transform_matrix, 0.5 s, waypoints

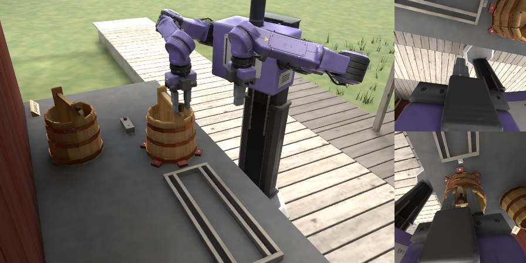R 544 57 1050, -1 0 -100, 93 -36 -1, 32. L 448 225 1093, 0 0 -100, -35 -93 0, 0. Base. Camera 1280 807 1595, -63 -58 -52, -68 73 1
right matrix: 0.358 0.934 -0.006 0.544 0.934 -0.358 0.003 0.057 0.001 -0.006 -1.000 1.050; gripper: 0.032
left matrix: 0.935 -0.355 -0.002 0.448 -0.355 -0.935 0.003 0.225 -0.003 -0.002 -1.000 1.093; gripper: 0.000
base: 0.000 0.000 0.000

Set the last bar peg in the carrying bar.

right matrix: 0.358 0.934 -0.005 0.551 0.934 -0.358 0.004 0.057 0.002 -0.006 -1.000 1.072
left matrix: 0.935 -0.355 -0.002 0.448 -0.355 -0.935 0.003 0.224 -0.003 -0.002 -1.000 1.094
